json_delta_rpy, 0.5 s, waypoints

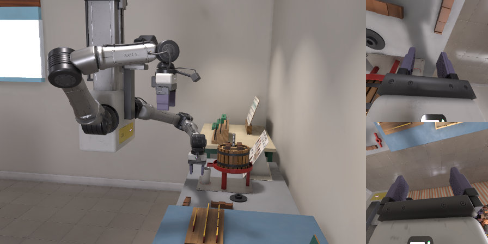R 381 -441 615, 0 0 -100, 0 -100 0, 94. L 420 191 174, 0 0 -100, -100 1 0, 49. Base. Camera 604 -1496 749, -15 97 -18, 99 16 2

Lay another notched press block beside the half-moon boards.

{"right": {"position": {"x": 0.1, "y": -0.2, "z": 0.1}}, "left": {"position": {"x": -46.4, "y": -87.0, "z": -109.2}, "rotation": {"roll": -0.1, "pitch": -0.2, "yaw": -1.2}}}
